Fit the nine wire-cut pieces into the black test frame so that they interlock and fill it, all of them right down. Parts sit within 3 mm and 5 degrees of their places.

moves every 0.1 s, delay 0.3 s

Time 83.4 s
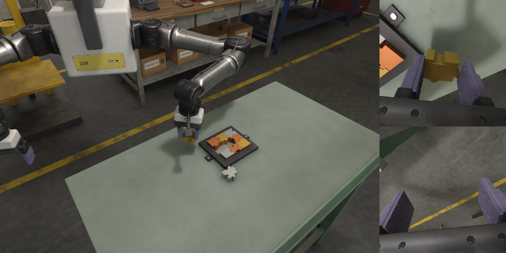C541 R363651381500600500401500484094e293605423 L502657419500600500404500527048e547605486

L518499496500540500500
L519499496500540500500
L519499497500540499500
L518500497500540499500e502498505
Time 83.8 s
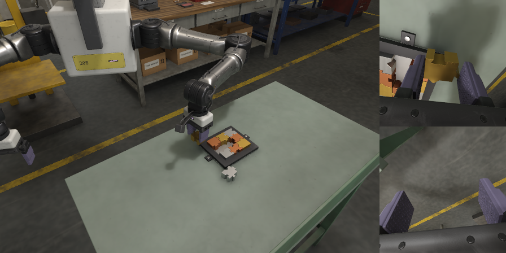C541 R363651381500600500401500484094e293605423 L510656417500600500437500577048e548605489

L518501497500541500500e502496505
L518501497500541500500e501499503
L518502497500540500500e501500503
L518502497500540500500e501500503
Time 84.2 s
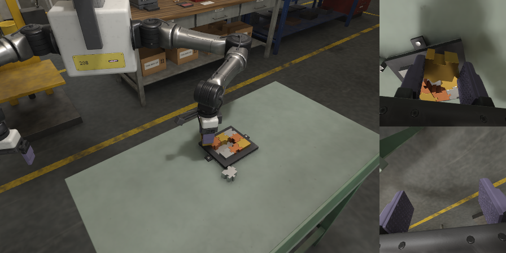C541 R363651381500600500401500484094e293605423 L518656416500600500491500600048e549605491

L517502497499537500500e501499503
L515502497499532500500
L511502498500525500500
L508502499500517500500
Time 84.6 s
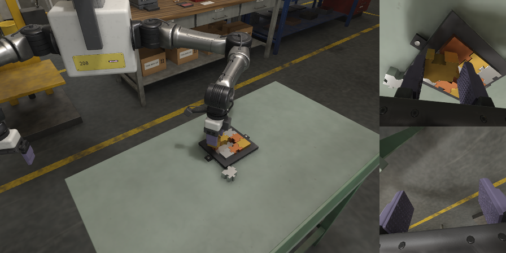C541 R363651381500600500401500484094e293605423 L525657415500600501549500587048e549604492

L504500499500509500500
hold
hold
hold
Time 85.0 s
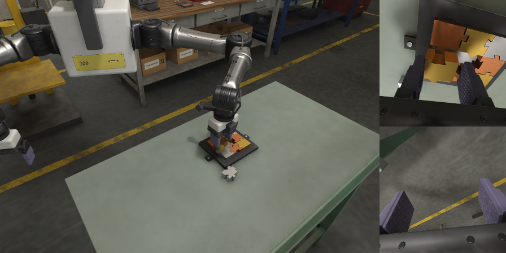C541 R363651381500600500401500484094e293605423 L530659414500600500578500562048e550605493

hold
L500503500
L499506501500501500500
L499506501
L500504500
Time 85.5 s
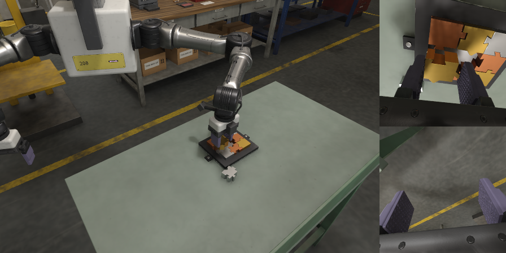C541 R363651381500600500401500484094e293605423 L531659414500600500580500560048e550605493

hold
hold
hold
L501503500
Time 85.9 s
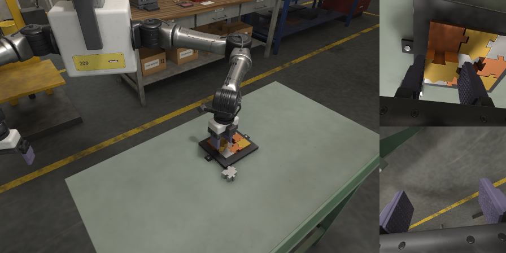C541 R363651381500600500401500484094e293605423 L530661414500600500580500560048e550606493

L501506500
L500506501
L500505500
L500504499
L500503499
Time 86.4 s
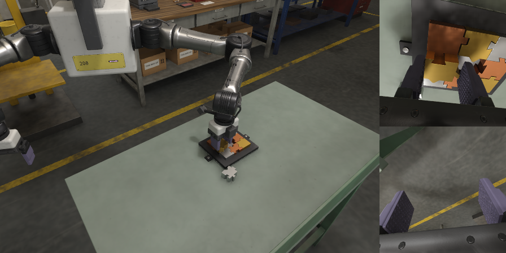C541 R363651381500600500401500484094e293605423 L530663414500600500580500560048e550606493

hold
hold
hold
L500499500500500500514
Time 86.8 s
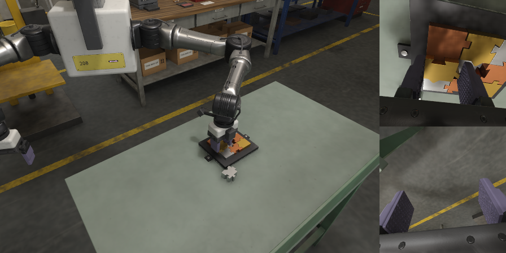C541 R363651381500600500401500484094e293605423 L530665414500600500580500560048e549607492

L500499499500500500505
hold
L500499500
hold
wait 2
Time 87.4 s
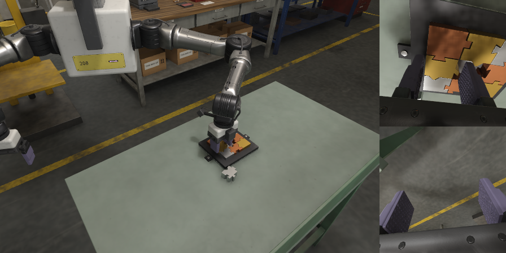C541 R363651381500600500401500484094e293605423 L530665414500600500580500560053e549607492

hold
L500496500
L500492499
L500490497
L501491494500500500510
L503492487500498500500
